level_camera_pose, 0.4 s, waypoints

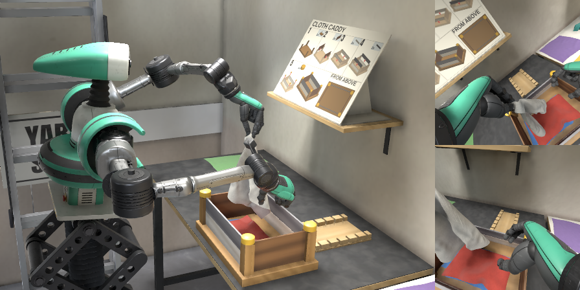R 167 650 1356, -20 84 51, 93 1 36, 46, tips 15 16 125, 24 77 126, 6 77 126, -9 40 66, -21 39 60. L 114 502 1516, 3 99 -12, -98 1 -22, 0, tips 13 -40 125, 24 -49 125, 7 -51 127, -10 -43 56, -22 -42 51. Base. Camera 1660, 1 34 94, 100 -2 0
R542662589480584551593501536046t500500500i500500500m500500500r500500500l500500500 L529625629503599488402501478000t500500500i500500500m500500500r500500500l500500500 B500500500

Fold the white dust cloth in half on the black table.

R541661589480580556594501533046 L531625631500599487400500498000t507457475i494520490m497522486
